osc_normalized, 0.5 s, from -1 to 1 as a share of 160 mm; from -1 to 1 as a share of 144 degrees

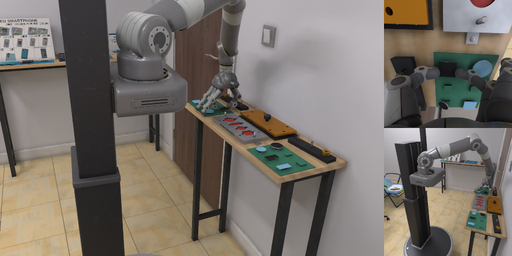R 514 444 864, 0 -1 -100, -100 -7 0, 32, tips 0 -30 158, 30 120 161, 0 25 160, -30 118 163. Base. Camera -132 -935 1427, 31 86 -40, 95 -32 3

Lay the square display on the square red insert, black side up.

[-0.009, -0.127, 0.207, 0.003, 0.000, 0.000, 0.78, 0.000, 0.009, -0.002, 0.000, -0.075, 0.049, 0.000, -0.009, 0.000, 0.000, -0.071, 0.043, 0.000, 0.000, 0.000]
